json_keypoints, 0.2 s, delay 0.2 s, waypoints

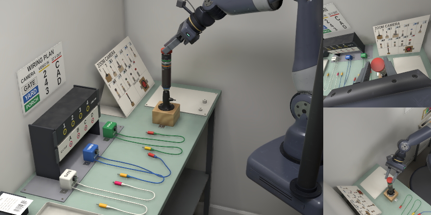R 561 178 289, 51 51 -69, 70 -71 0, 39. Camera -671 1115 912, 70 -52 -49, -60 -80 0
{"arm": {"points": [499.8, 116.8, 372.1, 540.7, 198.8, 289.2, 582.2, 156.9, 289.2]}}

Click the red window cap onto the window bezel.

{"arm": {"points": [499.4, 116.9, 369.2, 542.0, 197.6, 286.7, 580.2, 159.2, 286.7]}}
